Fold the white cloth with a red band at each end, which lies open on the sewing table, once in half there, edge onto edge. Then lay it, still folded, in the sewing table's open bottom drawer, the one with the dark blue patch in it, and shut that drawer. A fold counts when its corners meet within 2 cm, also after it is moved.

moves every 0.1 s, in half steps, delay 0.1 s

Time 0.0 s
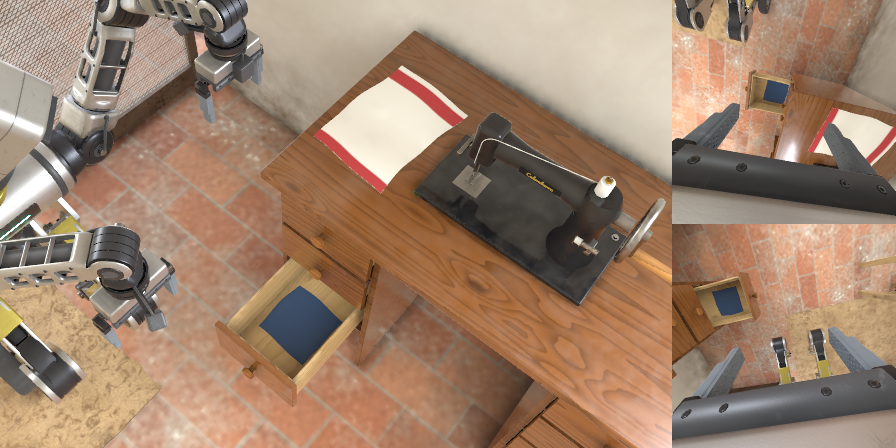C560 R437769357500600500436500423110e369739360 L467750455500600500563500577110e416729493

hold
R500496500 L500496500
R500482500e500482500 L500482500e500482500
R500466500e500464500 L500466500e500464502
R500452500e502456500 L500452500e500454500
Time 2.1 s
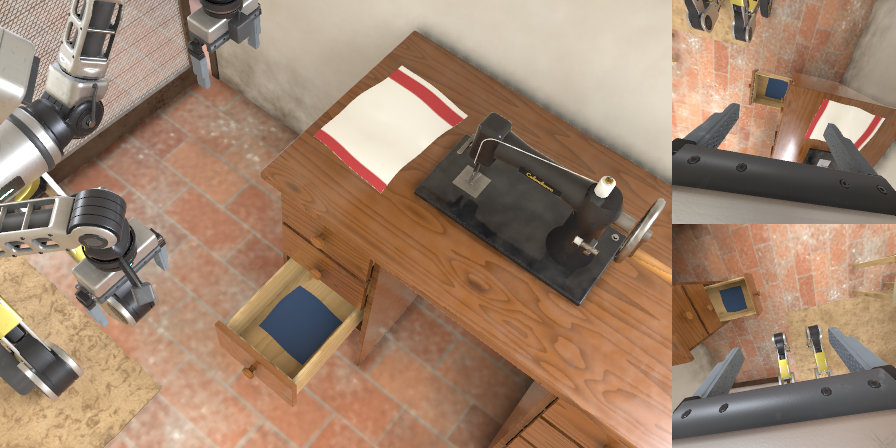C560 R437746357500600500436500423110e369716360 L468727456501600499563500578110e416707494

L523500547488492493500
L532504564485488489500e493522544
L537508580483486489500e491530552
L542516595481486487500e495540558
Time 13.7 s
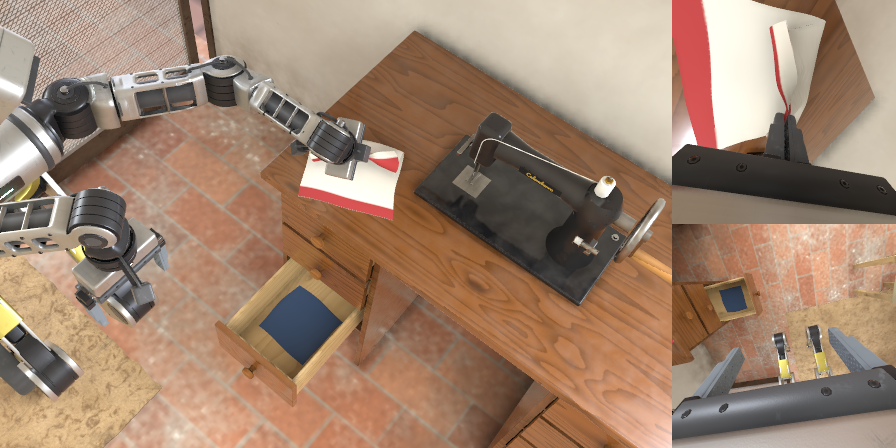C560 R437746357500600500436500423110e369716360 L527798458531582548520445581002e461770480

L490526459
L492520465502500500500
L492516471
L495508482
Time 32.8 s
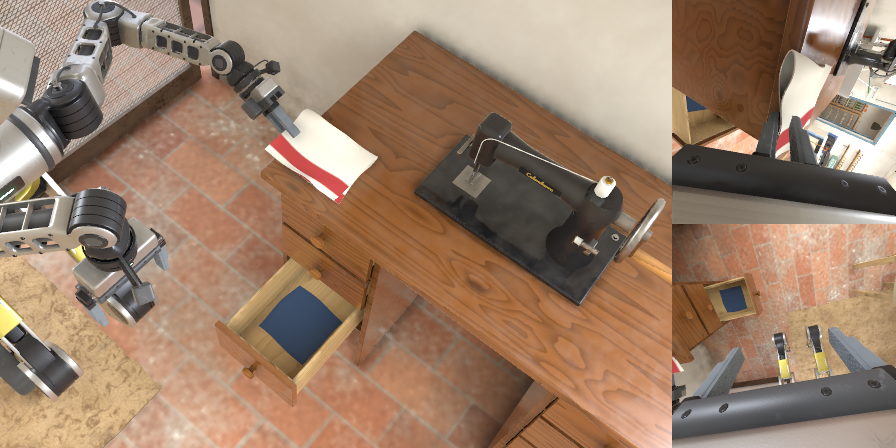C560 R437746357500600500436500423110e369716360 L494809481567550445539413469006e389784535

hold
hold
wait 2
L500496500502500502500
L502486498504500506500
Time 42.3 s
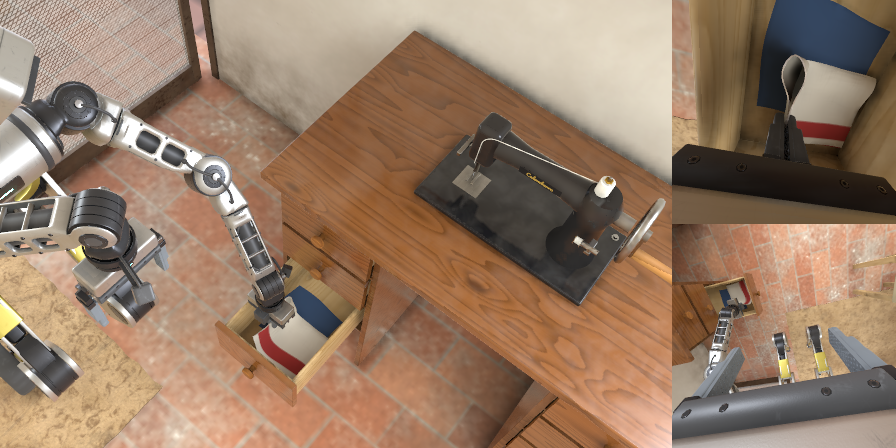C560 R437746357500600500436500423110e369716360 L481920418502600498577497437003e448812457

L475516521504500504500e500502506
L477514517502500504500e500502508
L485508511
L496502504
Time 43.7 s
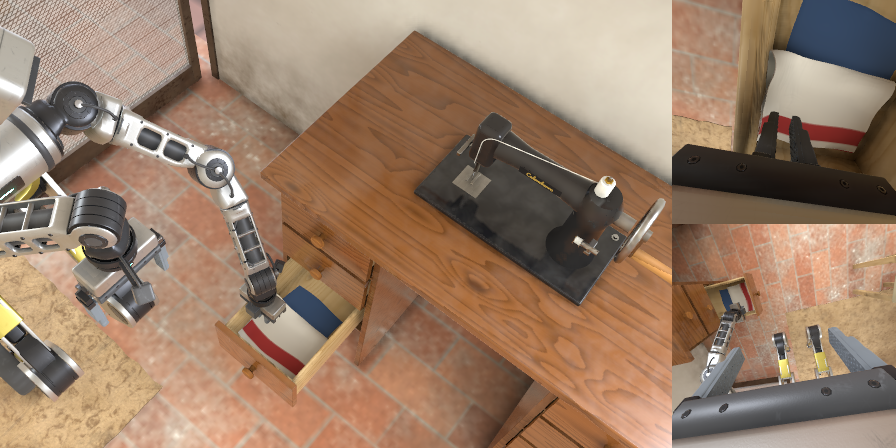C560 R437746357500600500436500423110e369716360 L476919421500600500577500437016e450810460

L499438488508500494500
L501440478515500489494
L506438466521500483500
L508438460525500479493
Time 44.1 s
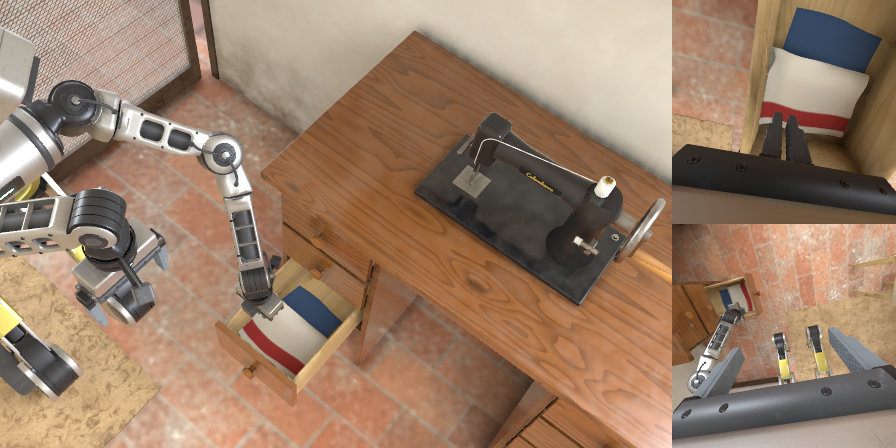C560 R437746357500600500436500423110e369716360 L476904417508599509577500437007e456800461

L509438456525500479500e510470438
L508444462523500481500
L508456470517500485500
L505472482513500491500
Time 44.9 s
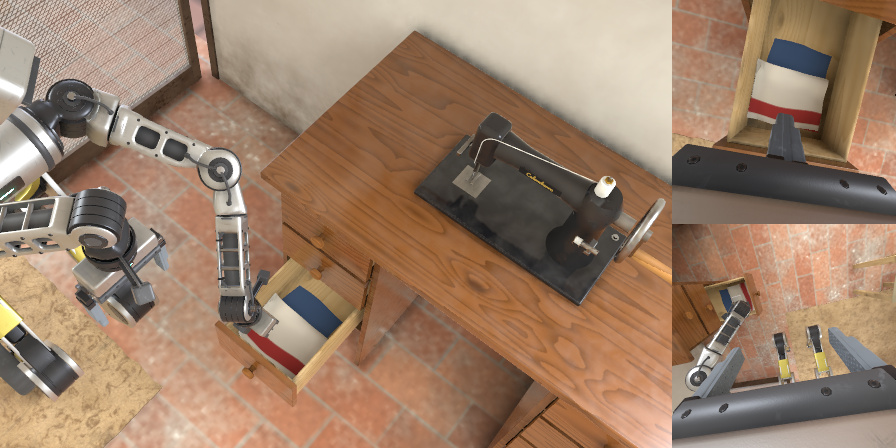C560 R437746357500600500436500423110e369716360 L478891408523593528577500437000e457794448

hold
hold
L492502492502502496500
L483502481505504488500
L470504466507508478500
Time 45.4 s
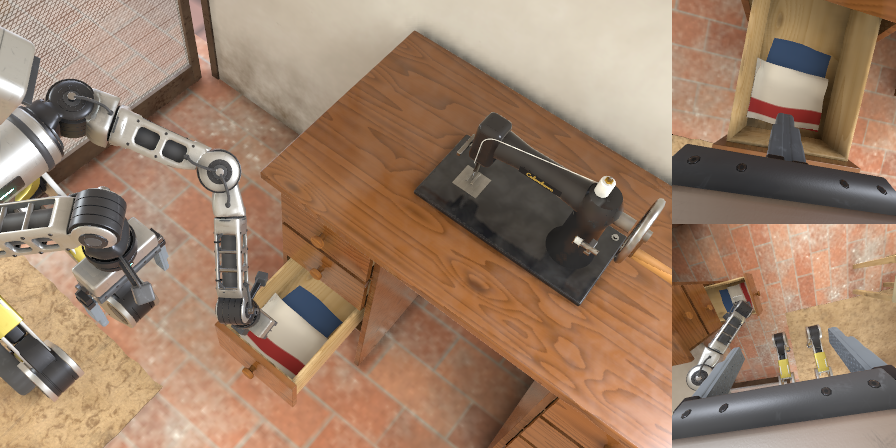C560 R437746357500600500436500423110e369716360 L477891406527592529576498435000e456795446

L465504456510512471500
L459504449510514467500
L457502447510512467500
L455504447512512467500
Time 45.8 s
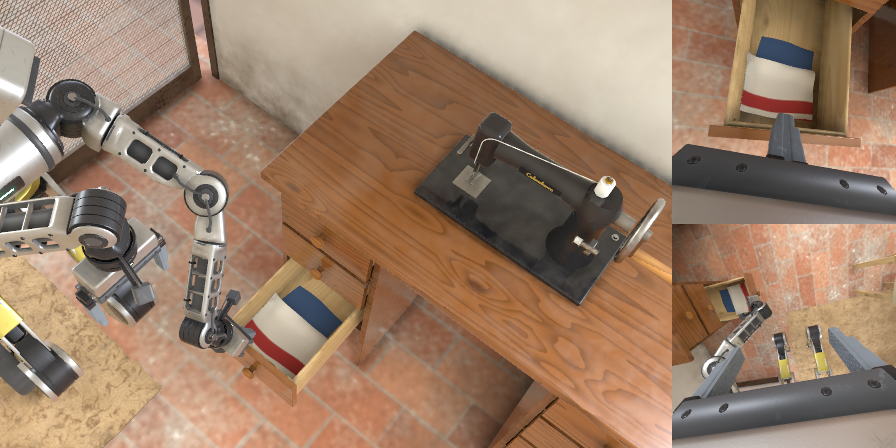C560 R437746357500600500436500423110e369716360 L468892396549581532569486429000e449800432

L457508447512512467500
L465524456510512471500
L472540466507510476500
L487556485503506486500
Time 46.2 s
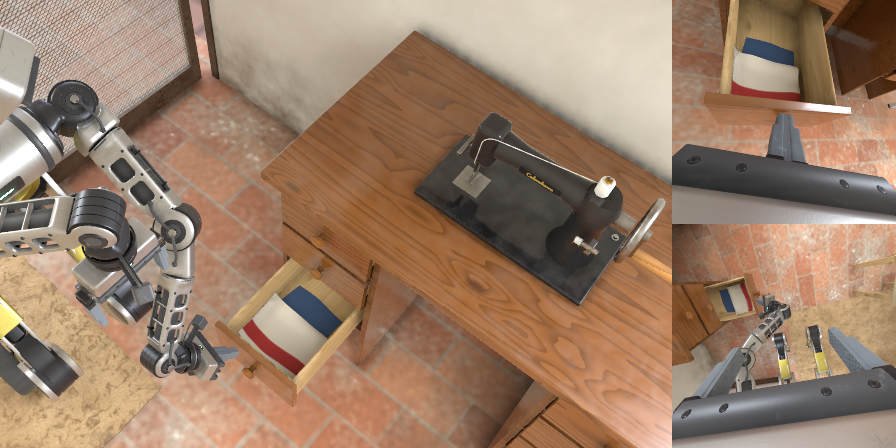C560 R437746357500600500436500423110e369716360 L461897387568566533559478422000e433810419

L502564504
L517548521
L522524527500500500500
L530508534
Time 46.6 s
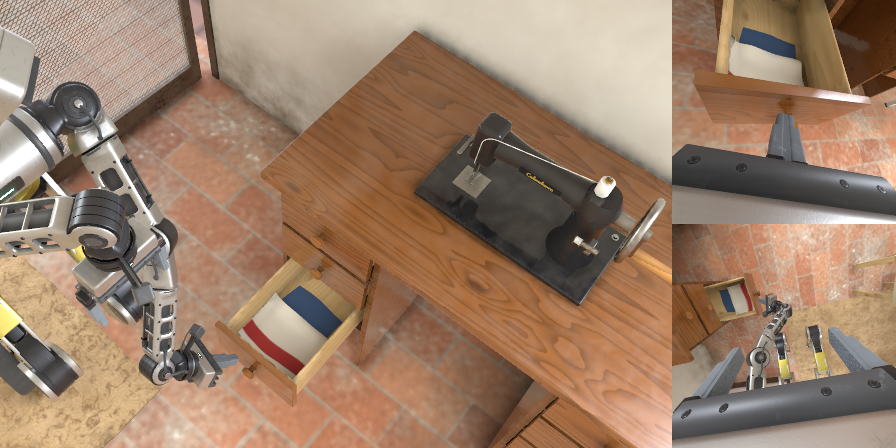C560 R437746357500600500436500423110e369716360 L463906389570564532557477421000e425817419

L532504538
L541500549
L558500568e551496555
L564500574e550496561
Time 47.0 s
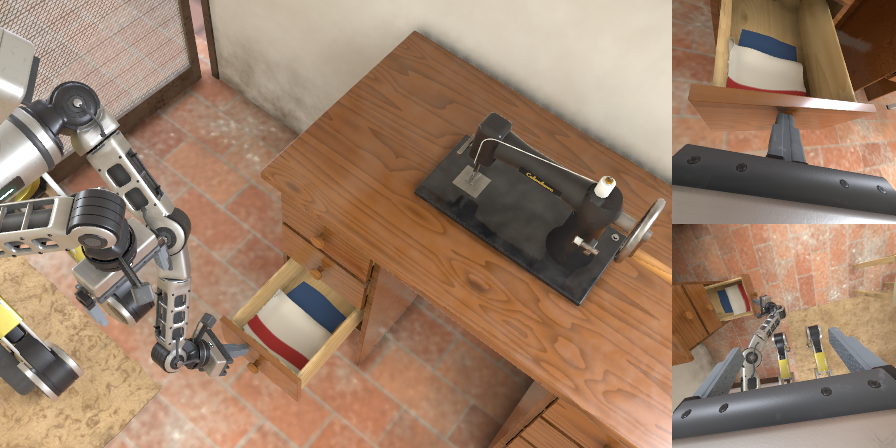C560 R437746357500600500437500423110e369716360 L470907398569565531557477421000e434816427

L562500574
L564500574
L564500574
L564500574
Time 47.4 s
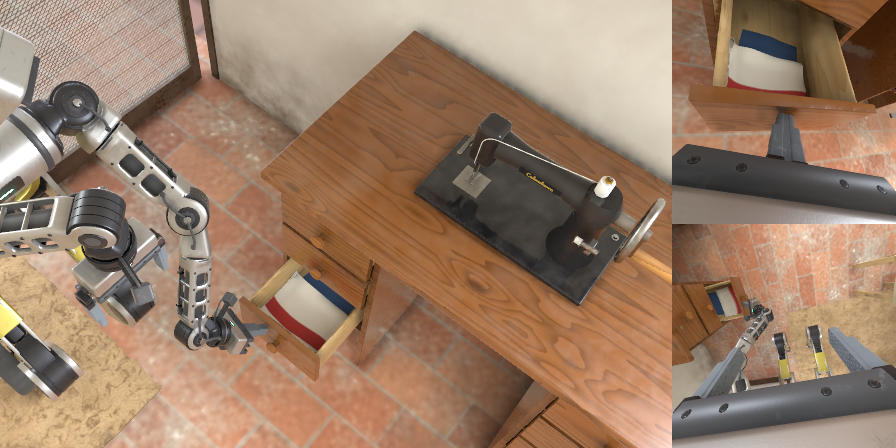C560 R437746357500600500436500423110e369716360 L480907411569565531557477421000e442814437

L564500574
L562500574
L562500572
L562500572
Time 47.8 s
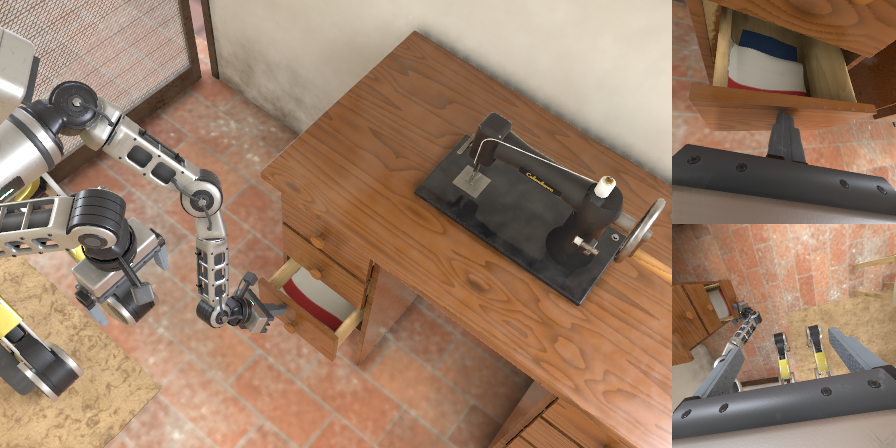C560 R437746357500600500436500423110e369716360 L490907422569565531557477421000e446812444

L560500570
L553500559
L541500549
L536500538
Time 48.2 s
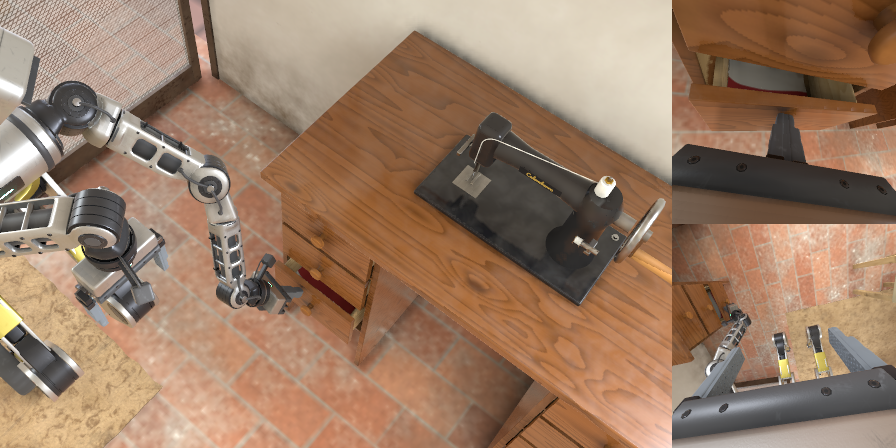C560 R437746357500600500436500423110e369716360 L500907435569565531557477421000e450810453

L534500536
L530500534
L528500532
hold
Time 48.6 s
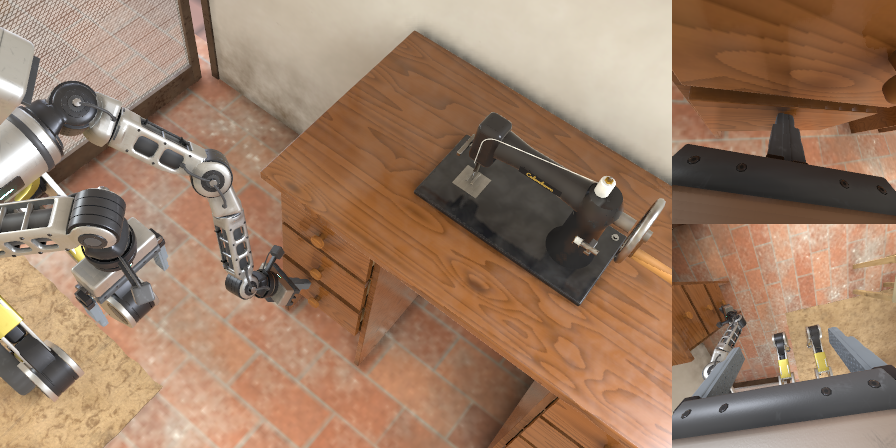C560 R437746357500600500436500423110e369716360 L504907439569565531557477421000e450809456

L517500517
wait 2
L508496508
L494490500
L473480482
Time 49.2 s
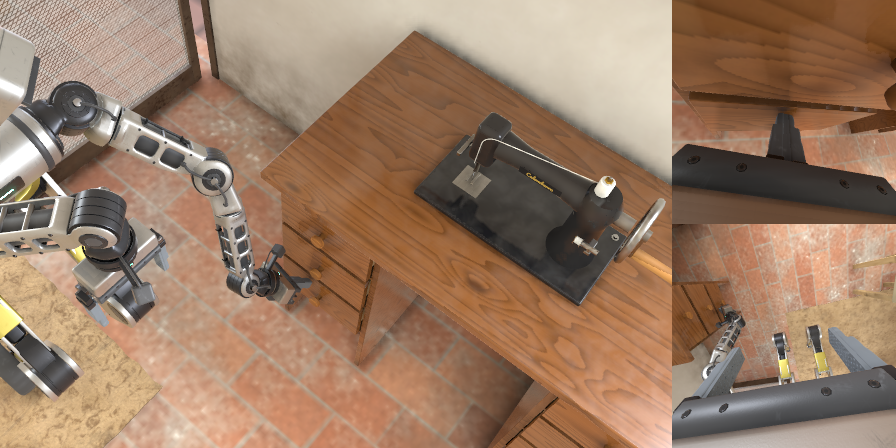C560 R437746357500600500436500423110e369716360 L504907440569565531557477421000e450809456

L450474461500500500537
L439468452
L437462454500500500540
L438460458502500498537
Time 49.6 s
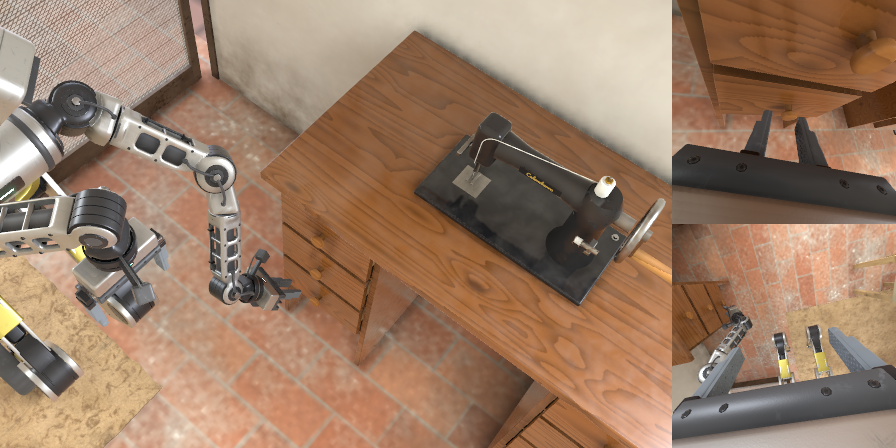C560 R437746357500600500436500423110e369716360 L491899431569565532557477421040e453805456

L446464463502500498540
L460474472500500500500
L473484480
L487492489
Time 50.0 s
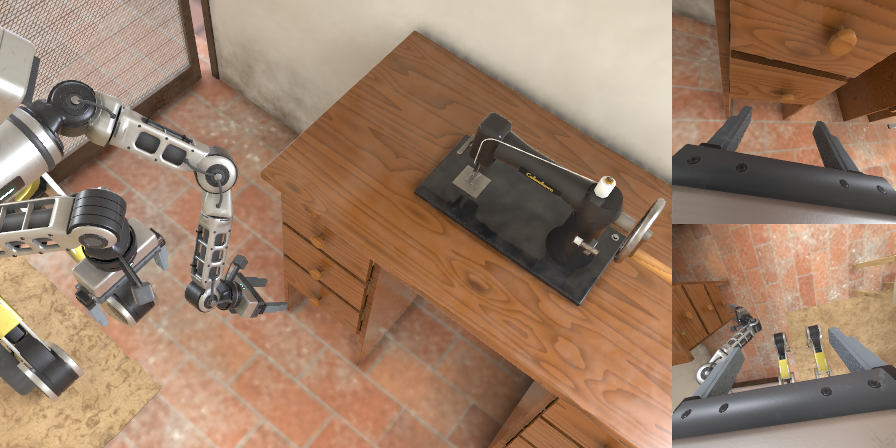C560 R437746357500600500436500423110e369716360 L482893425570564532557477421080e453804454

hold
hold
hold
hold
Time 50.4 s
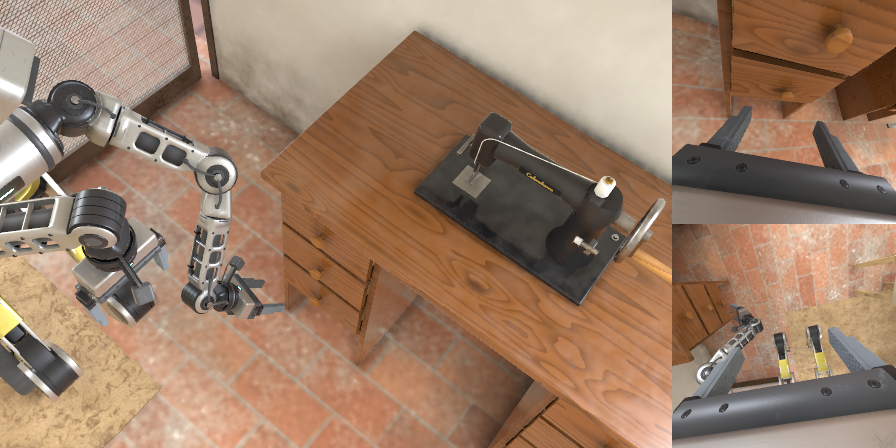C560 R437746357500600500436500423110e369716360 L482893424570564532557477421080e453804454

hold
hold
hold
hold
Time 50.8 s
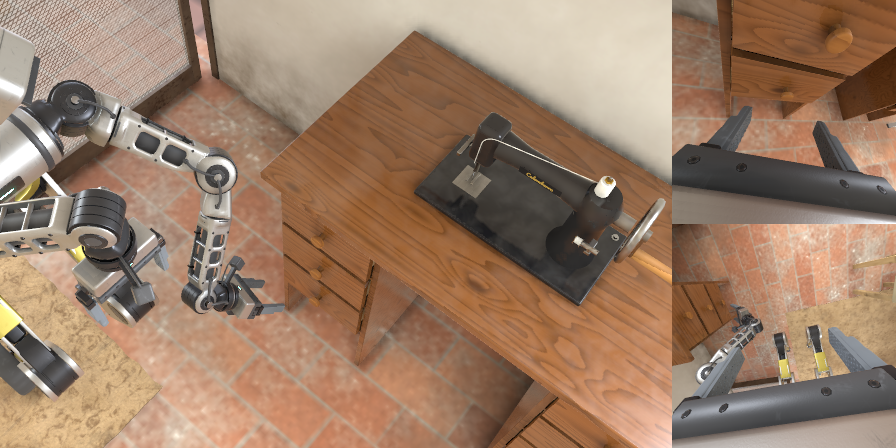C560 R437746357500600500436500423110e369716360 L482893424570564532557477421080e453804454

done
